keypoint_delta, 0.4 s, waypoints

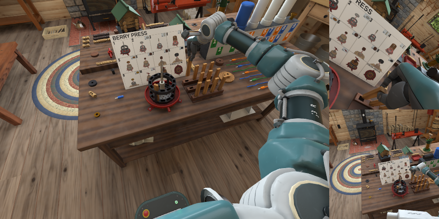R 134 428 640, 0 100 0, -28 0 96, 1, tips 15 34 124, 16 56 126, 7 44 64, -10 41 58, -21 40 52. Base. Camera 630, 0 82 58, 100 0 0

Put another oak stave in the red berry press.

R473435488493500503505501496t502511497i502489496m500501498r500501499l500501499 B500500500
